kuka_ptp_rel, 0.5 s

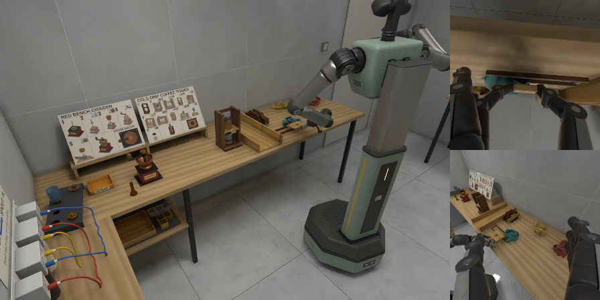R joints 5 71 27 109 -67 33 152, 522 -343 567, 51 79 -34, 85 -52 6, 126, tips 0 -75 145, 23 74 147, 0 74 147, -23 74 147. L joints 30 31 -105 101 76 -69 -47, 450 145 66, 70 17 -69, -24 97 -1, 29, tips 0 25 144, 23 -87 141, 0 -22 146, -23 -84 142. Torso joints 870. Base. Camera -1095 1251 997, 81 -26 -52, -32 -95 -3

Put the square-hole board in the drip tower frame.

R: PTP_REL {A1 -0.09, A2 0.04, A3 -0.02, A4 -0.34, A5 -0.03, A6 0.18, A7 -0.30}
L: PTP_REL {A1 -14.91, A2 22.23, A3 14.84, A4 19.71, A5 -2.90, A6 12.58, A7 -6.47}
L: GRIP(14.3)
L: SET_ring({ring_x 0.0, ring_y 4.5, ring_z 2.9})
